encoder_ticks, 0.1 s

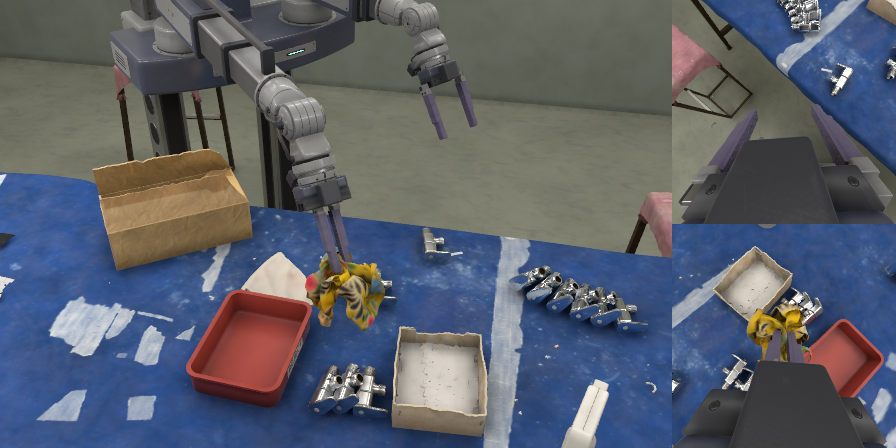R joints 6 133 133 0 -56 0, 846 -247 179, 56 -5 -83, -10 -100 0, 8. L joints 4 4 15 0 -55 0, 605 209 181, 57 4 -82, 7 -100 0, 80. Torso joints 687. Camera 1550 -708 885, -68 43 -60, 54 84 -1
2111,133,133,2049,1413,2048,8,2093,4,15,2047,1421,2051,80,687

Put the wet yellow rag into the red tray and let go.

2162,125,125,2048,1413,2049,4,2093,4,15,2046,1421,2051,80,687
